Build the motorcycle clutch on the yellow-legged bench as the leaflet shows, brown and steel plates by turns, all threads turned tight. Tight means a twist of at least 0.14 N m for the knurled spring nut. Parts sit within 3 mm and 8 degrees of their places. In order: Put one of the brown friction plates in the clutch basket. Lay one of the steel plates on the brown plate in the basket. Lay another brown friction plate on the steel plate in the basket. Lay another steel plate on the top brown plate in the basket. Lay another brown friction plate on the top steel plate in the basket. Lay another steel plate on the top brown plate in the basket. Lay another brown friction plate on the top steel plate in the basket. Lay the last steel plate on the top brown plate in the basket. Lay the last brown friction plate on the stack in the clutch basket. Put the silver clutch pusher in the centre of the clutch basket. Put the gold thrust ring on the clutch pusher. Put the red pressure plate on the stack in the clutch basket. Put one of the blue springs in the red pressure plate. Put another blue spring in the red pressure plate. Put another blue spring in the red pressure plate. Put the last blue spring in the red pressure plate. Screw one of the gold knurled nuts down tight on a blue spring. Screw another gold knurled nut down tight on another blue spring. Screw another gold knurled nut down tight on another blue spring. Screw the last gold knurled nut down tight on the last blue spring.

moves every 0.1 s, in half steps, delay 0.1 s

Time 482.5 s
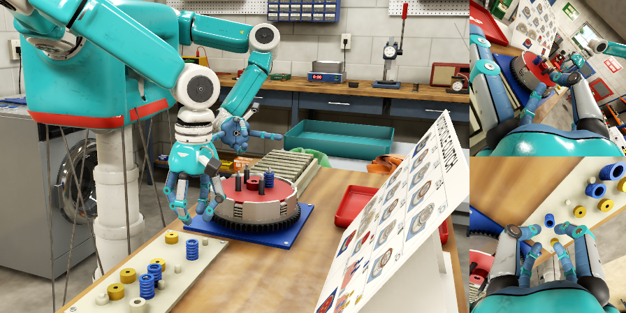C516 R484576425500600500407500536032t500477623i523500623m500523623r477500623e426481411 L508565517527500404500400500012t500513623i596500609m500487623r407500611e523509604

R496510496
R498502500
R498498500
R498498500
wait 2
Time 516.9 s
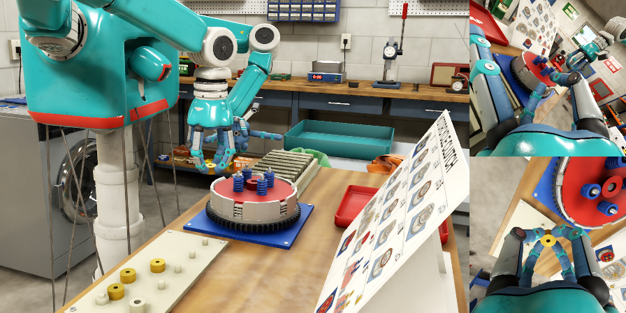C516 R495559452499600500593500464019t500485622i516500622m500517622r484500623e440476417 L508565517527500404500400500012t500513623i596500609m500487623r407500611e523509605

R576492544500414500500
R574496545500428500500e571514541
R567502543502446498500e563512541
R544512527502470498500
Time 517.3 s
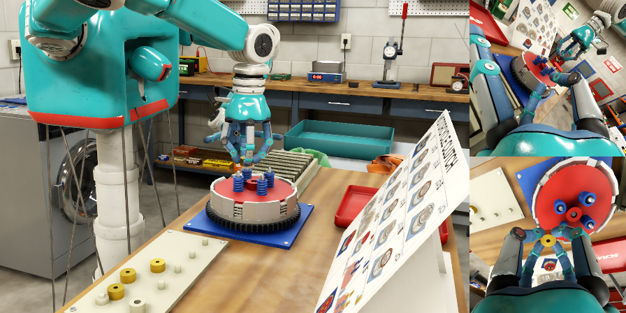C516 R511559461499600500598501522019t500485622i516500622m500517622r484500623e456479426 L508564517527500404500400500012t500513623i596500609m500487623r407500611e523509604

R517518511
R502512502
R500504500
R498500502
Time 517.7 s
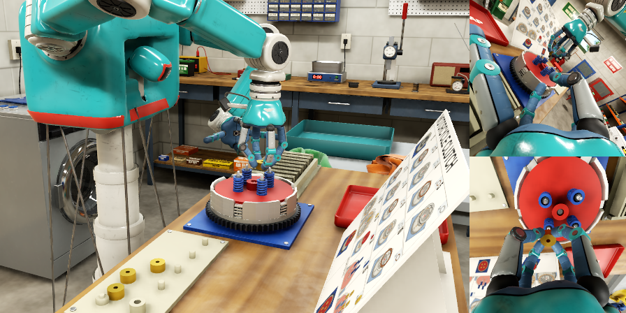C516 R516562464500600501595500530019t500485622i516500622m500517622r484500623e459481427 L508565517527500404500400500012t500513623i596500609m500487623r407500611e523509604

R498500502
hold
hold
hold
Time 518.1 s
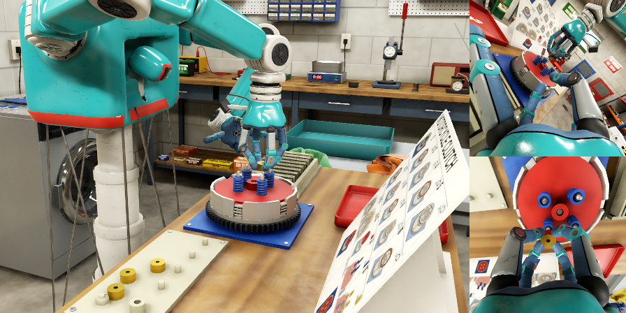C516 R516563464500600500595500530019t500485622i516500622m500517622r484500623e459482427 L508565517527500404500400500012t500513623i596500609m500487623r407500611e523509604

R498498500t500510495m500485492
R498504500
R498508500
R498508500
R498508500
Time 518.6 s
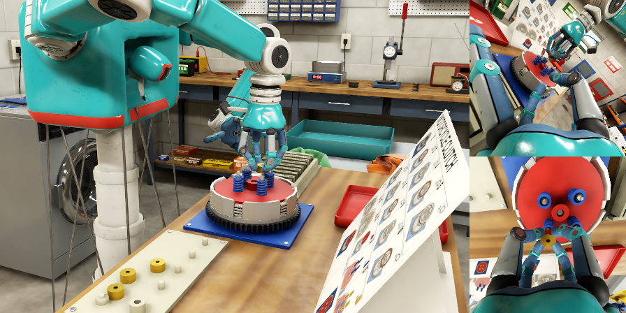C516 R516564464500600500595500530019t500485622i516500622m500517622r484500623e459483427 L508565517527500404500400500012t500513623i596500609m500487623r407500611e523509604

R498508502
R498508502
R498508500
R498508500
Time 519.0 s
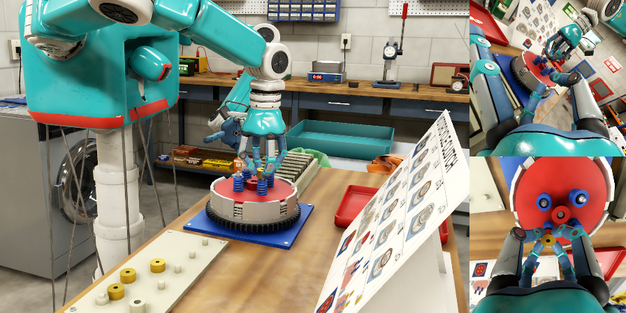C516 R516567464500600500595500530019t500485622i516500622m500517622r484500623e460484428 L508565517527500404500400500012t500513623i596500609m500487623r407500611e523509604

R498506500
hold
hold
R498504500500530500500
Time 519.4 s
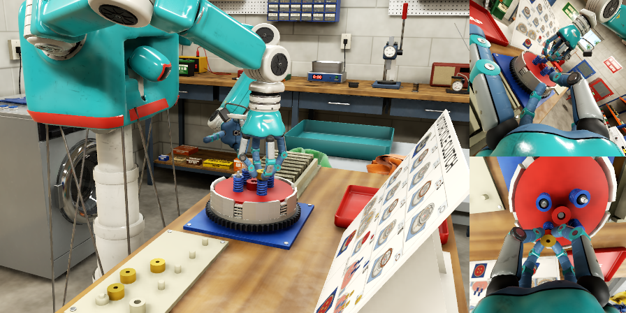C516 R516567464500600500595499530019t500485622i517500622m500517622r484500622e460484428 L508565517527500404500400500012t500513623i596500609m500487623r407500611e523509604

R498504500500564500500
R498504502500586500500
R498504502500598500500e507492508
R498504502500604500500
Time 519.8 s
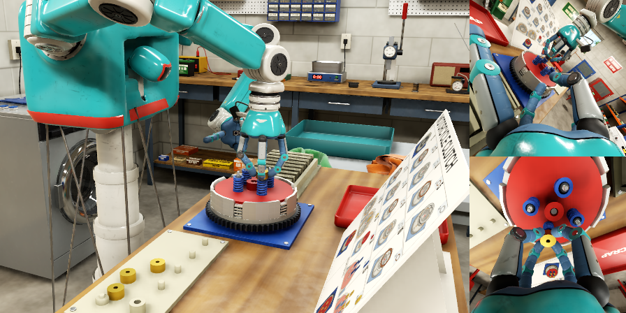C516 R516567464501600500596499471019t500485622i516500622m500517622r484500622e460483428 L508565517527500404500400500012t500513623i596500609m500487623r407500611e523509604

R498504502500604500500
R498504502500604500500
R498502502500606500500e507490510
R498502502500606500500
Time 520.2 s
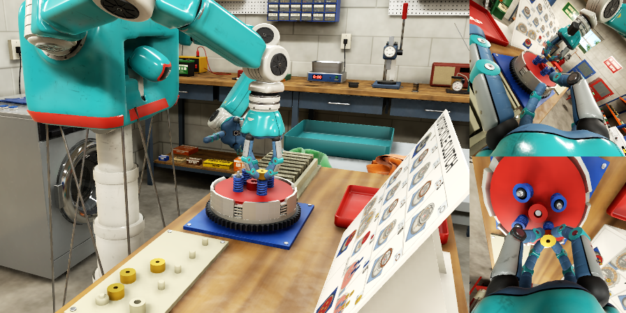C516 R516567464501600500548500412019t500485622i516500622m500517622r484500622e461481429 L508565517527500404500400500012t500513623i596500609m500487623r407500611e523509604

R498502502500606500500
R498502502500606500500
R498502502500606500500e507490510
R500502502500606500500
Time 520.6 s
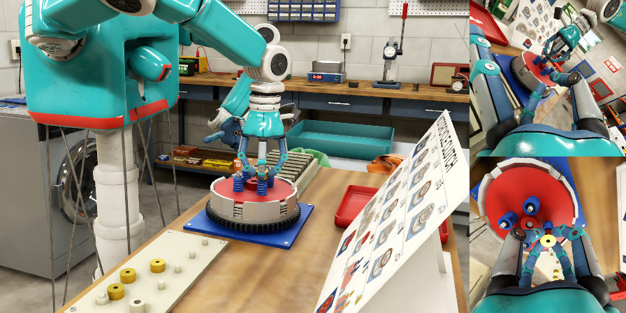C516 R516567464501600500471500404019t500485622i516500622m500517622r484500622e461479431 L508565517527500404500400500012t500513623i596500609m500487623r407500611e523509604

R500502502500606500500
R500502502498606500500
R500502502498606500500e509486513
R500500502500606500500
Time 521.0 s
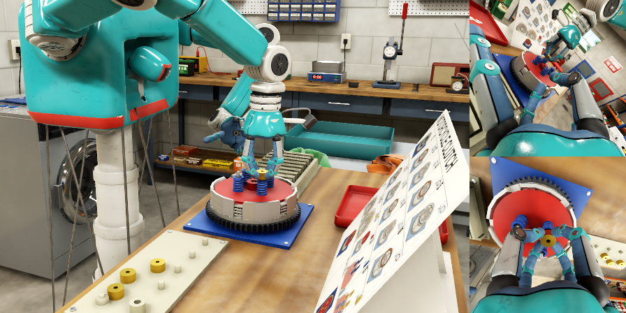C516 R516567464500600499412500453019t500485622i517500622m500517622r484500622e462476433 L508564517527500404500400500012t500513623i596500609m500487623r407500611e523509604

R500500502500606500500
R500500502500606500500
R500500502500604498500e507484516
R498500502498604498500
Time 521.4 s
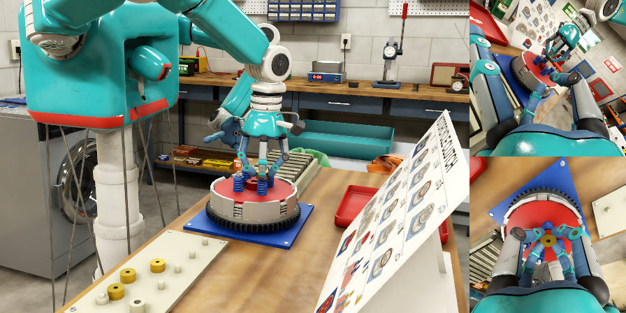C516 R516567464500600500404500530019t500485622i517500622m500517622r484500622e463473435 L508565517527500404500400500012t500513623i596500609m500487623r407500611e523509604

R498500502498606500500
R500500500500606500500
R498498500500606500500i485499493r515499493
R498498500500606500500
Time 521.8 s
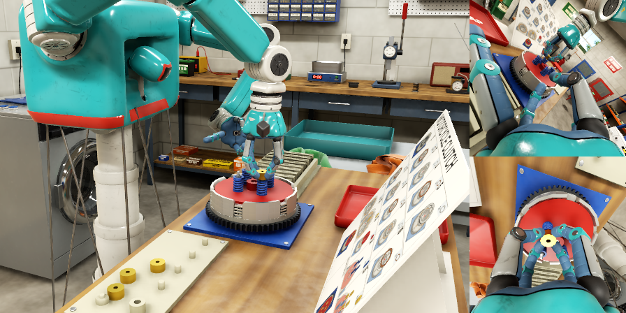C516 R516567464500600500454500589019t500485622i517500622m500517622r484500622e464470438 L508565517527500404500400500012t500513623i596500609m500487623r407500611e523509604

R498500500500604500500e505492510
R498498500500604500500
R498498500500602500500t500508497i488499495m500489495r512499495
R498498502498582500500t500503499i496500498m500496498r504500498
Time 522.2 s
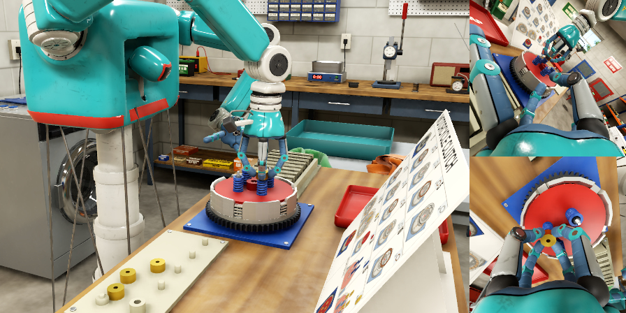C516 R516567464500600501530500595019t500484623i517500623m500517622r484500623e465467440 L508565517527500404500400500012t500513623i596500609m500487623r407500611e523509604

R498498502498558500500t500499500i501500500m500501500r499500500
R498498500500532500500t500498500i502500500m500502500r498500500
Rt500497500i503500500m500503500r497500500
Rt500496500i504500500m500504500r497500500
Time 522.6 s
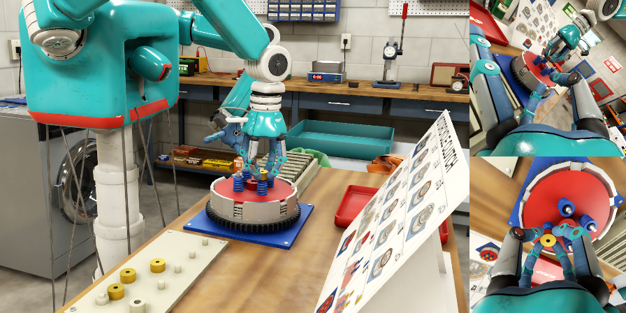C516 R516567464500600500555500583024t500482623i519500623m500519622r482500623e466465442 L508565517527500404500400500012t500513623i596500609m500487623r407500611e523509604

R498498500500500500500r497500500
Rt500497500m500501501r497500500
R498498502500486500500t500498500m500501501r497500500
R498498502500456500500i501500500
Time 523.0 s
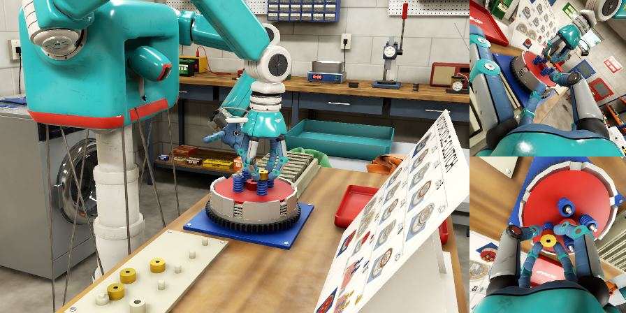C516 R516567464500600500552500585031t500478623i522500623m500522623r478500623e466466442 L508565517527500404500400500012t500513623i596500609m500487623r407500611e523509604

R498498500500428500500t500499500m500501500
R498496500500408500500
R498496500502398500500
R498496500502394500500
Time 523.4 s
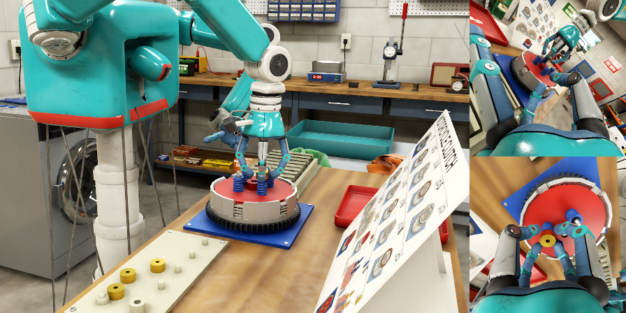C516 R516567464499600500490500599032t500477623i523500623m500523623r477500623e464469438 L508565517527500404500400500012t500513623i596500609m500487623r407500611e523509604

R500498500500394500500
R500498500500394500500
R498498500500394500500
R498498500500394500500
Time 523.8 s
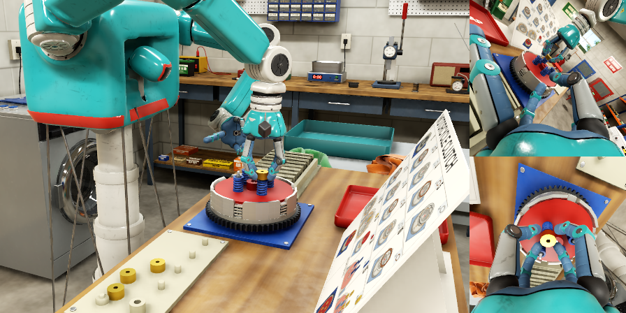C516 R516567464500600500421500562033t500477623i523500623m500523623r477500623e463473435 L508565517527500404500400500012t500513623i596500609m500487623r407500611e523509604

R498496502502392500500
R498496502502392500500
R498498500500394500500
R498498500500394500500e498508494
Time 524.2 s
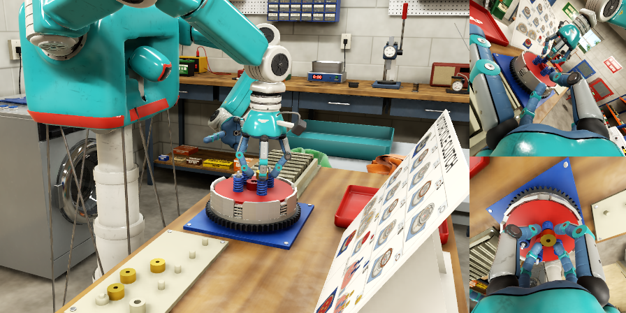C516 R516567464500600500401500485033t500477623i523500623m500523623r477500623e462477432 L508565517527500404500400500012t500513623i596500609m500487623r407500611e523509604

R498496502502394500500
R498498500500394500500
R498498500500394500500
R498496502502394500500
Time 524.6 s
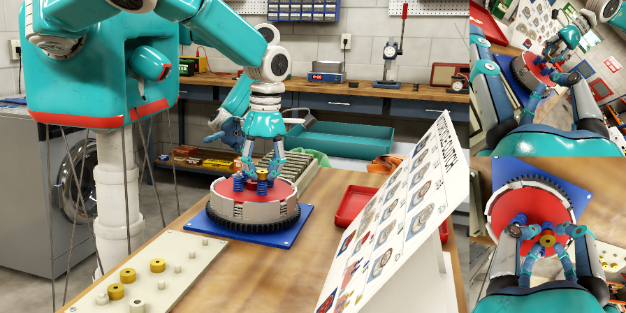C516 R516567464500600500442500418033t500477623i523500623m500523623r477500623e461479430 L508565517527500404500400500012t500513623i596500609m500487623r407500611e523509604

R498498500500394500500e498508496
R498498500500394500500
R498496502500392502500
R498496500500392502500
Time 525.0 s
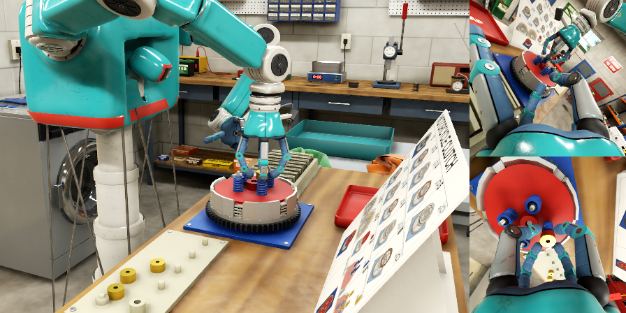C516 R516567465500600500519500402033t500477623i523500623m500523623r477500623e461482429 L508565517527500404500400500012t500513623i596500609m500487623r407500611e523509604

R498498500502394500500e498506496
R498498500502394500500
R498496502500394500500
R498498502500394500500
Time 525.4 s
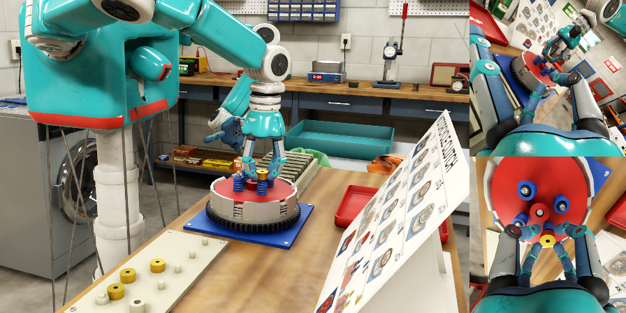C516 R516567465500600500584500446033t500477623i523500623m500523623r477500623e460483428 L508565517527500404500400500012t500513623i596500609m500487623r407500611e523509604

R498498500500404500500t500505500i496500500m500496500r505500500
R498496500500424500500
R498498500500460502500t500505500i496500500m500496500
R498498502500510500500t500505500i495500500m500495500r505500500
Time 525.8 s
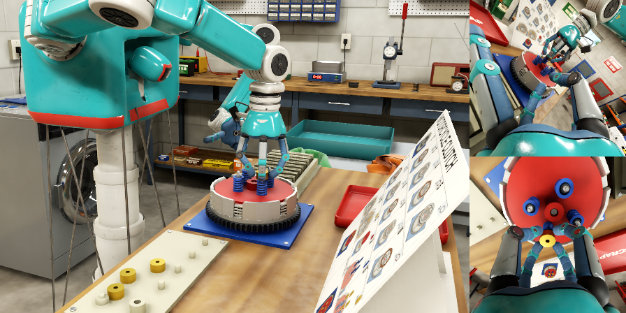C516 R516567464500600500600500497025t500482623i519500623m500520623r481500623e460485427 L508565517527500404500400500012t500513623i596500609m500487623r407500611e523509604

R500498502500554500500t500505500i495500500r505500500e502492504
R500496500500586500500t500500499i495500500m500495500r501500500
R498496502500604498500t500503499i498500499m500497499r504500499
R498498502498610498500t500508496i492500495m500491495r510500495e502486506
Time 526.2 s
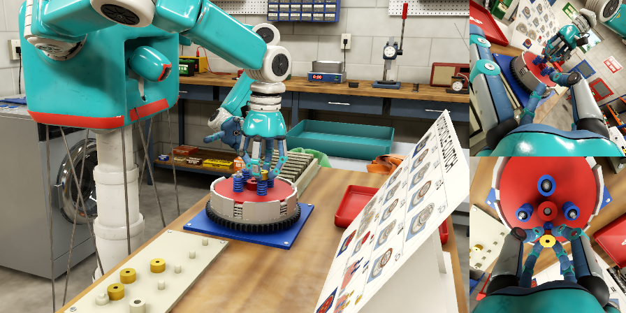C516 R516567465500600500582500443022t500483623i517500624m500518624r481500624e460484428 L508565517527500404500400500012t500513623i596500609m500487623r407500611e523509604

R498498500498610500500t500512494i486500492m500485492r517500491
R498496500500610500500t500512494i484500491m500483491r518500490
R498496500500610498500i485500492
R498496500500610498500r517500491
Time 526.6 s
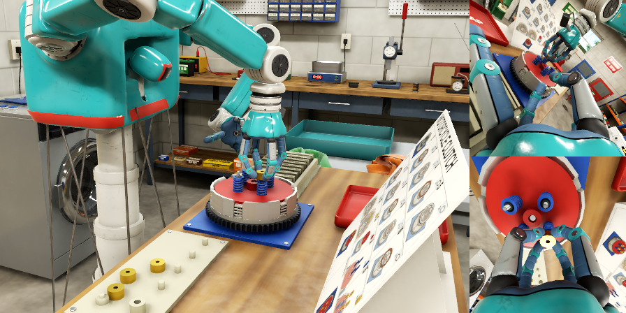C516 R516568464500600500514500401019t500484623i516500622m500517623r483500623e461482429 L508565517527500404500400500012t500513623i596500609m500487623r407500611e523509604

R498496502498610500500t500508497i490500496m500489495r512500495e505488508
R498496502498610500500
R498496502500610498500e505484510
R498496502500610498500t500508496i489500495m500488494r512500494
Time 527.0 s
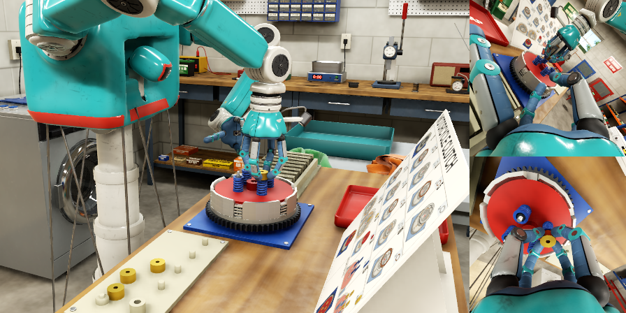C516 R516568464500600500436500423020t500484623i516500623m500517623r483500623e461479431 L508565517527500404500400500012t500513623i596500609m500487623r407500611e523509604

R498496502500612500500
R498496502500610500500
R496496502498610500500t500510495i486500493m500485493r514500493
R496496502498610500500t500511495i485500492m500484492r516500492e507484514
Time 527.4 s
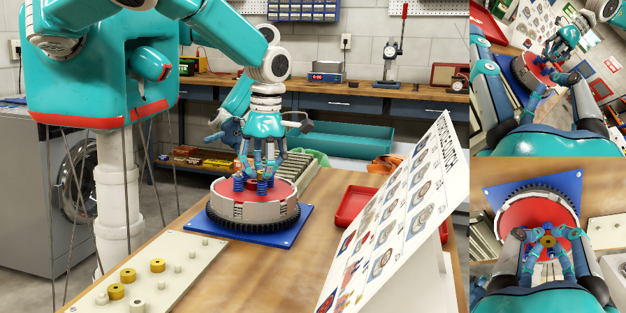C516 R516568464500600500400500496020t500484623i516500623m500517623r483500623e462477432 L508565517527500404500400500012t500513623i596500609m500487623r407500611e523509604

R498496502500610500500t500512494i484500491
R498496504500610500500i484500492
R498496504498610500500
R498496504498610500500m500484492e507482516
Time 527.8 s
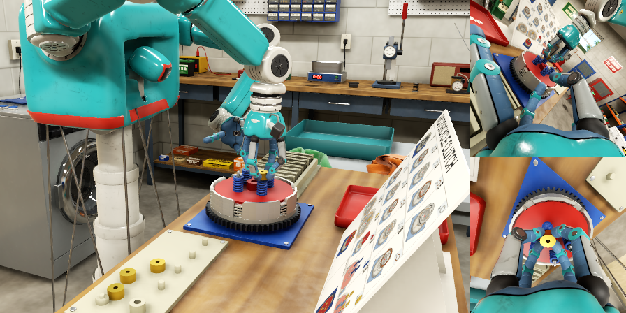C516 R516568464499600500430500571019t500484623i516500623m500517623r484500623e463474435 L508565517527500404500400500012t500513623i596500609m500487623r407500611e523509604

R498496504500610498500
R498496504500610498500
R498496504500610500500
R498496504500610500500e510480523
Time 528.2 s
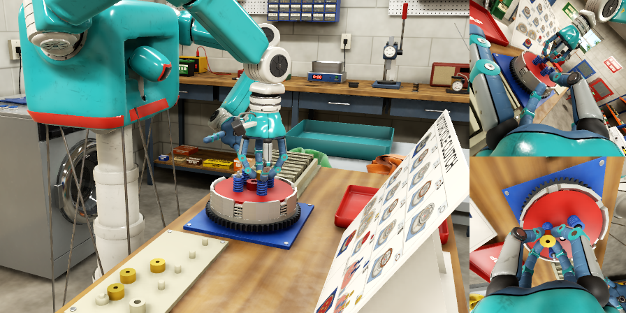C516 R516568464500600500506500600019t500484623i516500623m500517623r483500623e464470438 L508565517527500404500400500012t500513623i596500609m500487623r407500611e523509604

R498496504500604500500t500507497i491500496m500491496r509500496
R498496504500590500500t500501500i499500500m500499500r501500500
R500496504500566500500t500499500i501500500m500501500r499500500
R500498502500532500500t500498500i503500500m500503500r498500500
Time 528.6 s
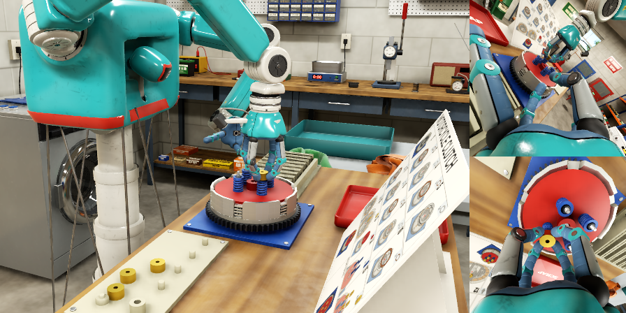C516 R516568464500600500566500575022t500483624i517500623m500518623r482500624e466466442 L508565517527500404500400500012t500513623i596500609m500487623r407500611e523509604

R498498502t500497499i504500499m500504499r497500499
Rt500495499i505500500m500505500r495500499
Rt500495499
Rt500497500
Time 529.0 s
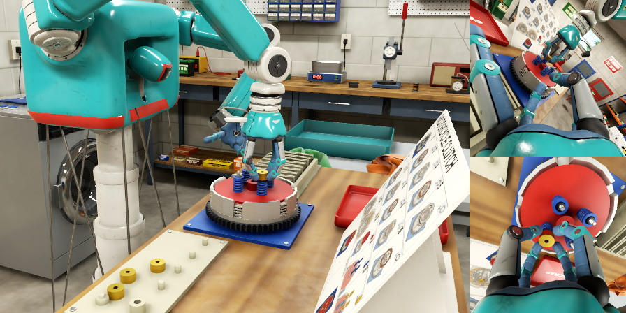C516 R516568465500600501569500573032t500477623i522500623m500522623r477500623e466466442 L508565517527500404500400500012t500513623i596500609m500487623r407500611e523509604

R498498500500478500500r499500500
R500498500500446500500
R500496500500418500500
R498496500500400500500
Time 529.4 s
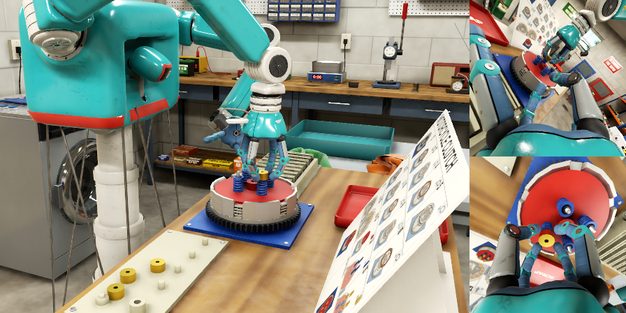C516 R516568465500600500538500593033t500476623i523500623m500523623r477500623e465468440 L508565517527500404500400500012t500513623i596500609m500487623r407500611e523509604

R496498500500392500500
R498498500500390500500
R498496500502390500500
R498498500502390500500
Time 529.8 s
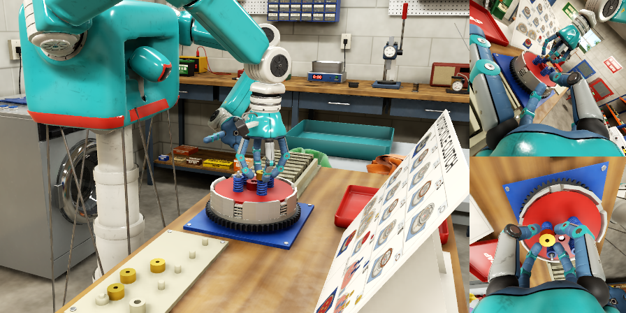C516 R516568465500600500458500591033t500476623i523500623m500523623r477500623e464472436 L508565517527500404500400500012t500513623i596500609m500487623r407500611e523509604

R498498500500390500500
R498496500500390500500e497510492
R498496502500390500500
R498498500500390500500
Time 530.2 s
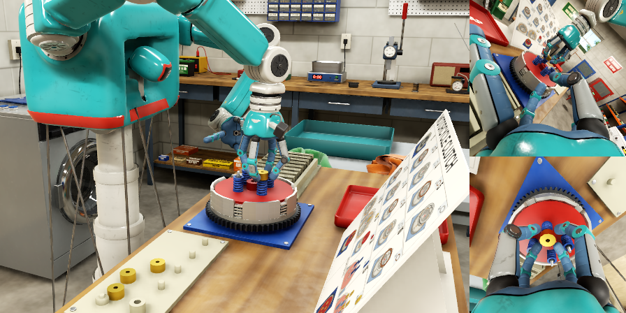C516 R516568465500600499404500529033t500476623i523500623m500523623r477500623e463475433 L508565517527500404500400500012t500513623i596500609m500487623r407500611e523509604

R498498500502390500500
R500498500502390500500
R500496500500390500500
R498496500500390500500e498506496
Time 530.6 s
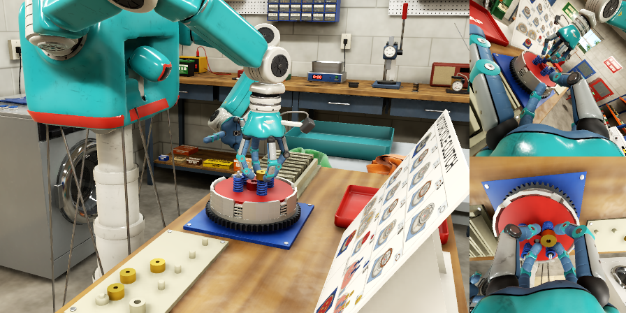C516 R516568464500600500414500449033t500476623i523500623m500523623r477500623e462479431 L508565517527500404500400500012t500513623i596500609m500487623r407500611e523509604

R498498502500390500500
R498498502500390500500
R498498500500390502500
R498496500500390502500
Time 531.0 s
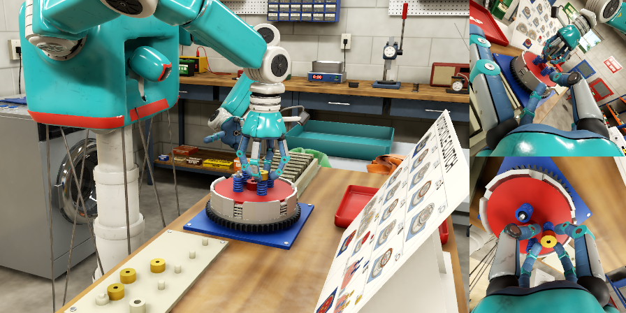C516 R516568465500600499480499402033t500476623i523500623m500523623r477500623e461481430 L508565517527500404500400500012t500513623i596500609m500487623r407500611e523509604

R498496500502390500500e496506494
R498498500502390500500
R498498500500390500500
R498498500500390500500
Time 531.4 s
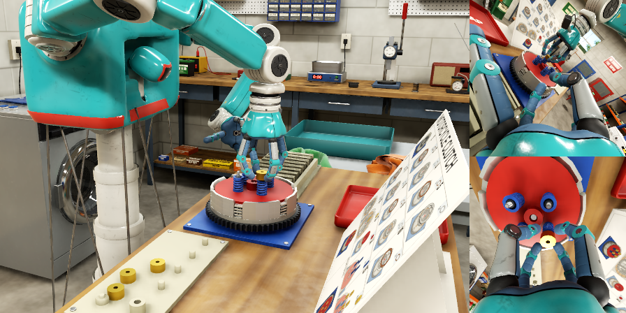C516 R516568465500600500559500419033t500476623i523500623m500523623r477500623e460483429 L508565517527500404500400500012t500513623i596500609m500487623r407500611e523509604

R498496500502390502500
R498496500500390502500t500502500i499500500m500499500e500506498
R498498500500406500500t500505500i495500500m500495500r504500500
R498498502500430500500t500505500
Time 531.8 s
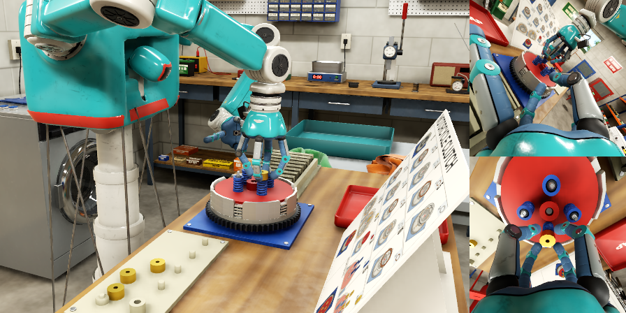C516 R516568464500600500599500485030t500478623i522500623m500522623r477500623e460485428 L508564517527500404500400500012t500513623i596500609m500487623r407500611e523509604

R498498500500476500500t500505500i495500500m500495500r504500500
R500496500500524500500t500505500i495500500m500495500r504500500
R498498500500564500500t500505500i495500500m500495500r504500500e502494504
R498498502500594498500t500500499i499500500m500500499r504500501
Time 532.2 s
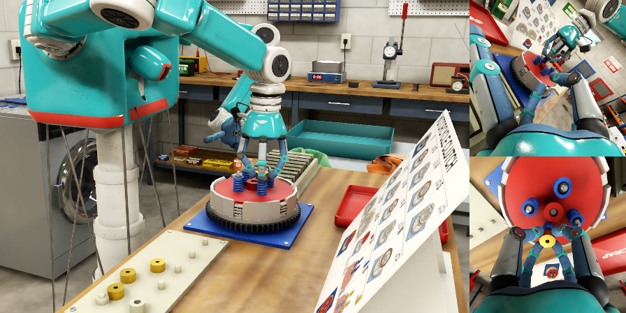C516 R516568464500600500597500475021t500483624i517500624m500518624r481500623e460485428 L508565517527500404500400500012t500513623i596500609m500487623r407500611e523509604

R498498502500606498500t500503498i496500498m500496498r502500499
R498498500500610500500t500507496i490500495m500489494r509500495e504490506
R498498500500610500500t500510496i487500493m500485493r513500493
R498496500498610500500i488500494m500486494r511500494
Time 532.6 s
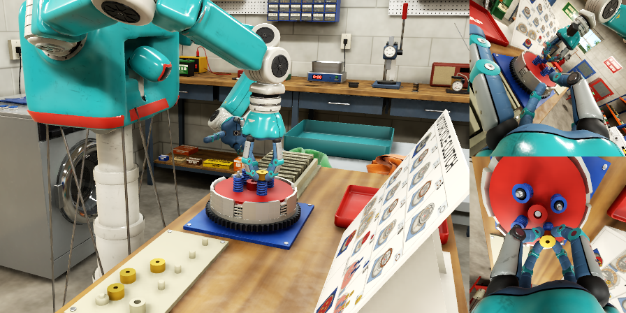C516 R516568464500600500548500412020t500484623i516500623m500517623r482500623e460483429 L509565517527500404500400500012t500513623i596500609m500487623r407500611e523509604

R498496500498610500500r511500495
R498496500500610500500e505488508
R496496502500610498500i488500494
R496496502498610498500m500486493r512500494
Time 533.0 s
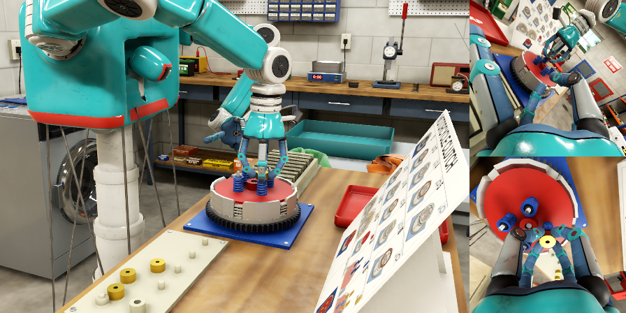C516 R516568464500600500467500406020t500484623i516500623m500517623r483500623e461480430 L508565517527500404500400500012t500513623i596500609m500487623r407500611e523509604

R496496502498610500500t500509496i487500494m500485493
R496496502500610500500t500510495i485500493m500483492r514500493
R496496502500610500500t500511495i483500492m500482491r515500493e505486510
R496496502500610500500t500511494r515500492
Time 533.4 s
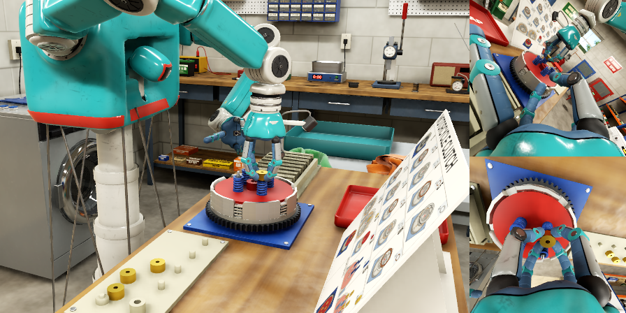C516 R516568464500600500408500461019t500484623i516500623m500516623r483500622e462478431 L508565517527500404500400500012t500513623i596500609m500487623r407500611e523509604

R498496504498610500500
R498496504498610500500
R498496504500610498500
R498496504500610498500e507484514
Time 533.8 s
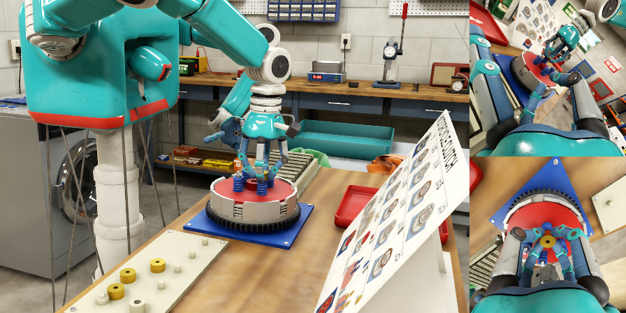C516 R516568464500600500409500542019t500484623i516500623m500516623r483500622e463476433 L508565517527500404500400500012t500513623i596500609m500487623r407500611e523509605

R498496504500610500500
R498496504500610500500
R498496504500610498500
R498496504498610498500
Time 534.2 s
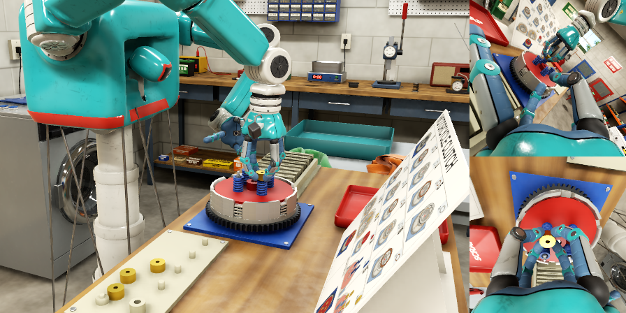C516 R516568464500600500470500595019t500484623i516500623m500516623r483500622e464472436 L508565517527500404500400500012t500513623i596500609m500487623r407500611e523509604

R500496504500610500500e510480521
R500496504500610500500t500510495i485500492m500485492r513500493
R500496504500600500500t500505498i493500497m500493497r506500497
R500496502500584500500t500499500i501500500m500501500r499500500
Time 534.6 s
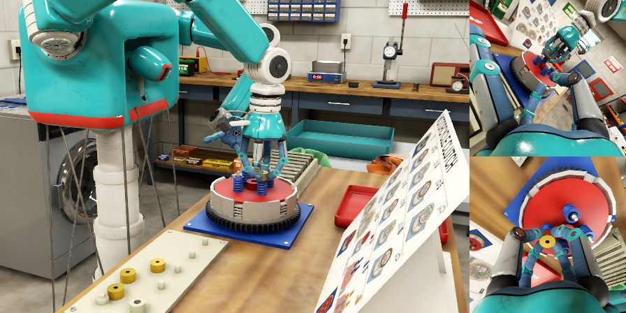C516 R516568464499600500548500588019t500483623i516500623m500516623r483500622e465468440 L508565517527500404500400500012t500513623i596500609m500487623r407500611e523509604

R500496502500556498500t500498500i502500500m500502500r499500500
Rt500497500i503500500m500503500r498500500
R498498502500504500500t500497500i503500500m500504500r496500500
Rt500496500i506500500m500505500r495500500
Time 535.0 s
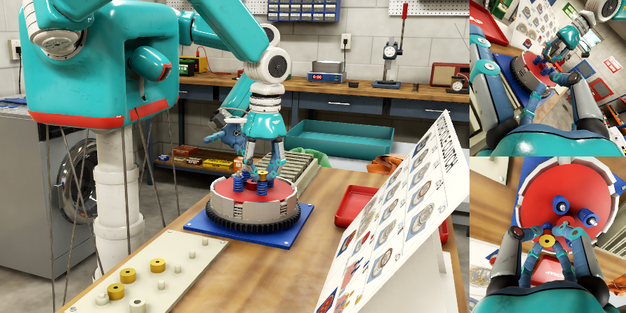C516 R516568465500600501568500573026t500480623i519500623m500519623r480500623e466467441 L508565517527500404500400500012t500513623i596500609m500487623r407500611e523509604

Ri505500500r497500500
R498496500500494500500
R498496500500470500500i501500500
R498498500500442500500
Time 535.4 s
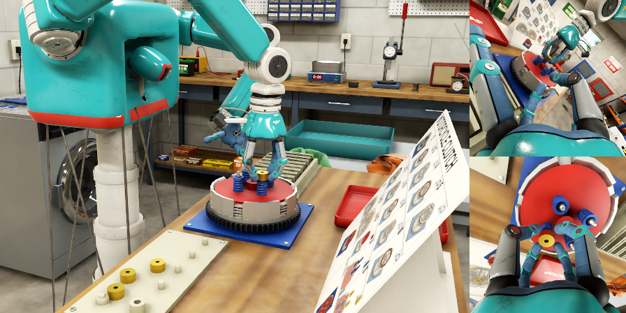C516 R516568465500600501561500580033t500477623i523500623m500523623r477500623e466467441 L508565517527500404500400500012t500513623i596500609m500487623r407500611e523509604

R498498498500418500500
R498498500500404500500
R498498500500398500500
R498496500500398500500
